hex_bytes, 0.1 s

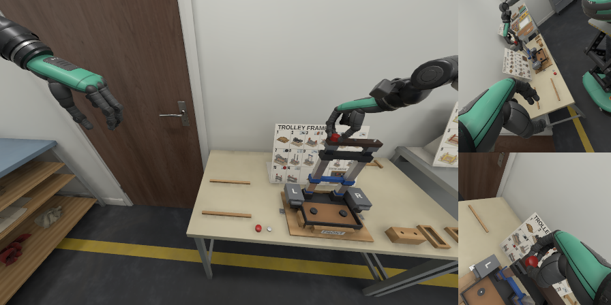R 333 255 403, -2 100 0, -32 0 95, 14, tips 15 33 123, 24 62 125, 4 63 124, -10 40 61, -21 40 56. L -300 164 319, 0 100 0, -100 0 -8, 38, tips 15 -20 125, 24 -73 125, 7 -74 126, -10 -40 66, -21 -39 60. Base. Head 5 35. Camera 1375, 0 62 79, 100 1 0

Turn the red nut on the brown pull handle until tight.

8008008007FF7F38A2FFF7FB7F981480080080080680C8068008008007FC7FF7EE80080080080080080099D800800800800800800800800800800800800800800800800800800800800
